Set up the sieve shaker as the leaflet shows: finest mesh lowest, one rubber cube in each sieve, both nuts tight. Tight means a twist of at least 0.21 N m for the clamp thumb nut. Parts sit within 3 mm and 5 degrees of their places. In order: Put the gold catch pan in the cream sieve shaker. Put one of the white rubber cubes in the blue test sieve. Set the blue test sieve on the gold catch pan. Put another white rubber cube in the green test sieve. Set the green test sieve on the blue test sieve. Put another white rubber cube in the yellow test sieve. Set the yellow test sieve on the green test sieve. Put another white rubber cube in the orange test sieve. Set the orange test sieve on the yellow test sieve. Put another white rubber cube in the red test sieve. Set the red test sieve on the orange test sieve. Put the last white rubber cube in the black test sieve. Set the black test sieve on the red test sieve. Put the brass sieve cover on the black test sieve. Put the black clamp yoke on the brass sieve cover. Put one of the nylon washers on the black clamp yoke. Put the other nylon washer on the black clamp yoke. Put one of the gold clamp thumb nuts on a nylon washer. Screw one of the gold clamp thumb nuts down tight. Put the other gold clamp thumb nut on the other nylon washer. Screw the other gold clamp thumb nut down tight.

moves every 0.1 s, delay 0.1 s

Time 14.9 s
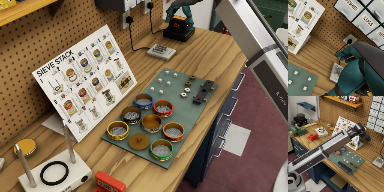C540 R539630521500600500421500561093t515490622i521603619m504605623r487605619l472601598e573592488

hold
R499498501
R499494500e500494500
R500488500e500488499
R500482501e500482500
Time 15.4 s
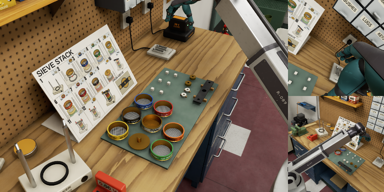C540 R539627520500600500421500561093t515490622i521603619m504605623r487605619l472601598e573589488

R500478501e500478501
R499473501e500473500
R499475500e500475500
R499478500e500478500
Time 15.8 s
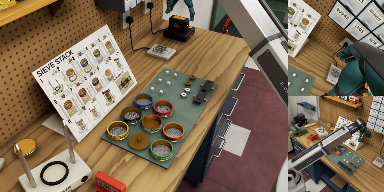C540 R539617521500600500421499561093t515490622i521603619m504605623r487605619l472601598e573582488

R500478500e500478500
R500478501e500477500
R500477501e500476500
R499477501e499476500
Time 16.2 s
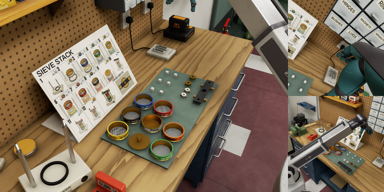C540 R539608520500600500421500561093t515490622i521603619m504605623r487605619l472601598e573572488

R499476501e499476500
R499477501e499477501
R500478500e500478500
R500478500e500477500
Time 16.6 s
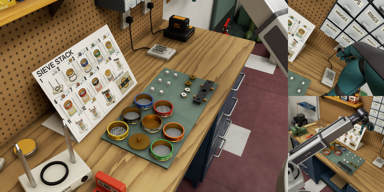C540 R539597520500600500421500561093t515490622i521603619m504605623r487605619l472601598e573560488

R500477501e500477500
R499478501e499478501
R499480501e500479500
R499485500e500484500
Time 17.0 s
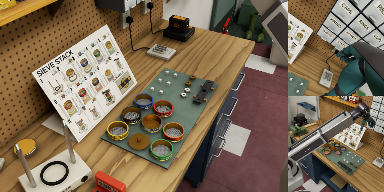C540 R539588521500600500421500561093t515490622i521603619m504605623r487605619l472601598e573551488

R500490501
hold
hold
hold
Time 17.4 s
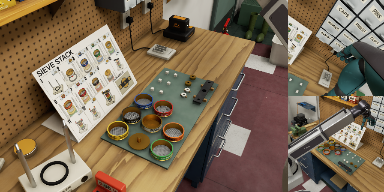C540 R539585521500600500421500561093t515490622i521603619m504605623r487605619l472601598e573548488

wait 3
Ri501500500r500493502l500498501
Ri502500500m501500500r500464501l501481507
Rm502500500r501442485l504457503
Rm502500500r503439464l509440482
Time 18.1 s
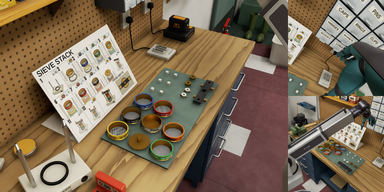C540 R539585521500600500421500561093t515490622i522603619m504605623r487594622l472597601e573548488

Ri501500500r504461461l509451468
Rr503483472l507474470
Rl503492483
R499500500r500499495
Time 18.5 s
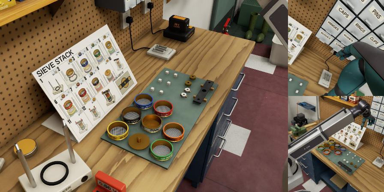C540 R539585521500600500421500561093t515490622i524603619m506605623r491532582l481534575e573548488

R497505495500501500500
R495514487500503499500r500500498l501500499
R491524476501506499500
R489532468501508499500
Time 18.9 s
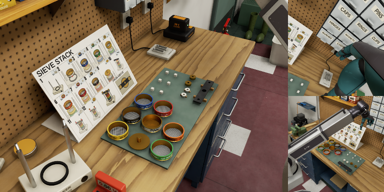C540 R537589517500600500422500563093t515490622i524603619m506605623r491532579l482532571e571553481

R487537464501509499500
R486539462501510498500
R486540462501510498500
R486540463501509498500
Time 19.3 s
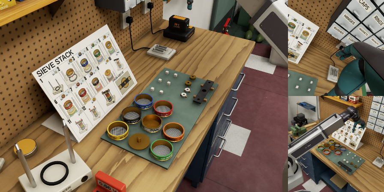C540 R533603503502600502431500572093t515490622i524603619m506605623r491532579l482532571e567564468

R486540464501508498500
R486541464501508499500
R487542464501509499500
R487541464501509498500
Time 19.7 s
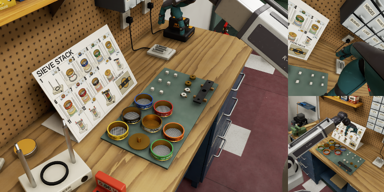C540 R526622486504600504442500581093t515490622i524603619m506605623r491532579l482532571e559583446

R487541464500509498500
R487541465500508498500
R487542465501508499500
R487542466501509499500
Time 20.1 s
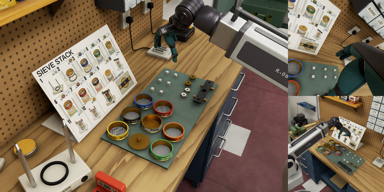C540 R521639471508600504453500588093t515490622i524603619m506605623r491532579l482532571e553597431

R487542466500509498500
R487542466500509498500
R488542467500508498500
R488543467500508499500
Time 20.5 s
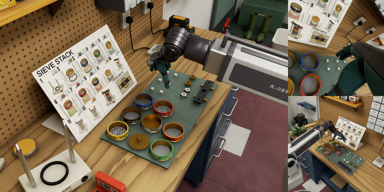C540 R516657456510599504465500594093t515490622i524603619m506605623r491532579l482532571e545612417

R488544468500508499500
R488543469500507498500
R490537473500506498500
R492528480499505499500
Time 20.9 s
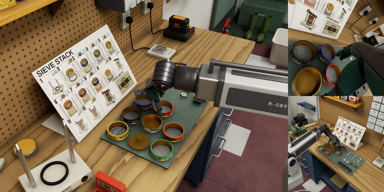C540 R511676442513599504476499597093t515490622i524603619m506605623r491532579l482532571e537626406

R496517489499503500500
R498507496
hold
hold
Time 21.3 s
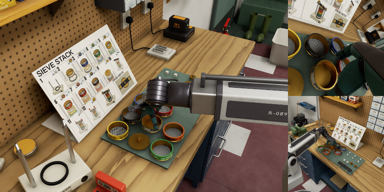C540 R509682437513599503479500598093t515490622i524603619m506605623r491532579l482532571e536630403

hold
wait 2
R500500503
hold
hold
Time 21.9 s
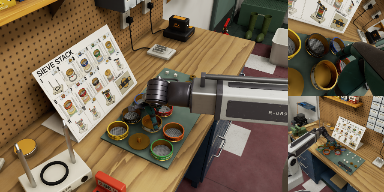C540 R509682438513599503479500598093t515490622i524603619m506605623r491532579l482532571e536630404

hold
R501506503500501500500t500504500i500497501m500496500
R502512505500502500500t500503500i500499500m500499500
R501516505t500509502i500496501m500495501r500499497l501500498
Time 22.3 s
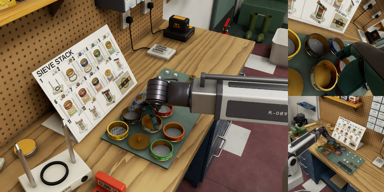C540 R509683438513599503480500598093t515492622i524602620m506603623r491532579l482532571e535632404

R500517503t500501500i500499500m500498500r500500499l501500500
R500516501t500502500i500501500m500499500
R501514501t500499499i500499501m500499500l500500501
R500508501m500499500
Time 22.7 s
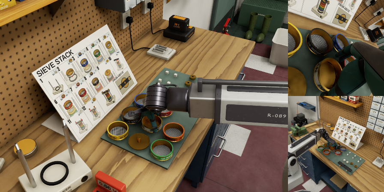C540 R509690439514599503481500598091t515496622i524601620m506601623r491532578l482532570e535637405

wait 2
Rt500501500i500499501
Rt500505500i500496501m500496500
Rt500508500i500493502m500493500
Rt500510500i500490502m500490500
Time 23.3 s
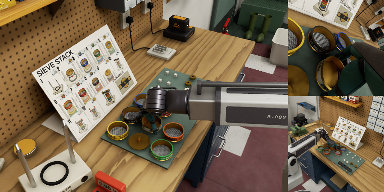C540 R509691439513599503481500598084t515498622i524597621m506598623r491532578l482532570e535638405

Rt500502500i500501500m501500500
Rt500508500i500498500m500498500r500499498l501500499
Rt500515500i499495501m500496500r500499496l502499496
Rt501518500i499492502m500492500
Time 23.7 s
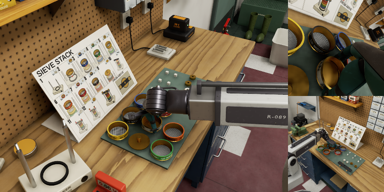C540 R509691439513599503481500598074t515504622i524594622m506593623r491531577l482532569e535638405

R500498502i499492502r500499496l502499496
R500490502t501519498i499487502m500489499r500499496l502499496
R500481501r500499496l501499496
R500476501t501520498i499489501r500499496l501499496
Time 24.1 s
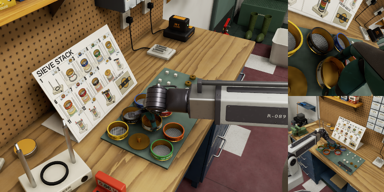C540 R509687439513599503481500598073t515504622i524591622m506591623r492530572l484530563e535634405

R500478501i499491501m500492499r500499496l501500497
R500486501r500499496l501500497
Rr500499496
hold
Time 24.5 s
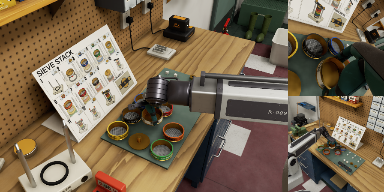C540 R509681439513599503481500598073t515503622i524591622m506591623r492529569l484530559e536630405

Rm500492500r500500496l500501499
R498499502
R489494501500498500500
R478488500500497500500r500500497l500501499
R466481498500495500500
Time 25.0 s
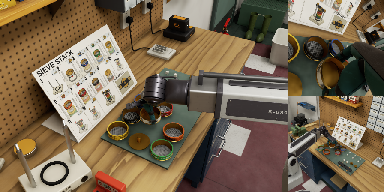C540 R505679439514599503479500598073t515504622i524591622m506591623r492529566l483531557e532627405

R457476496500493500500
R453472493500492500500
R454471490500491500500
R454470487499491500500
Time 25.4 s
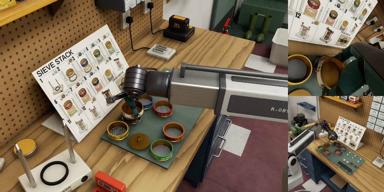C540 R488669436514599505470500595073t515504622i524591622m506591623r492529564l483531556e520621404

R456470484499491501500
R458470480500491501500
R460469477500490501500
R461470474500490500500
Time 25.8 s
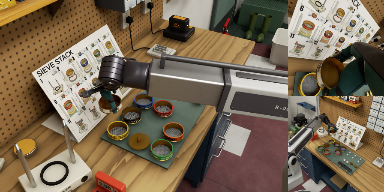C540 R468655428513599506455500590073t515504622i524591622m506591623r492529564l483531556e502608397

R463470472500490500500
R464469470499491501500
R465470470499491501500
R465470469500490501500
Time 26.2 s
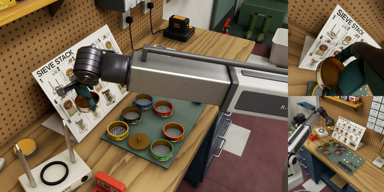C540 R452642415512599508444500583073t515504622i524591622m506591623r492529564l483531556e489596388

R466471469500490500500
R467473465499491500500
R470478460499491501500
R475484455500490501500
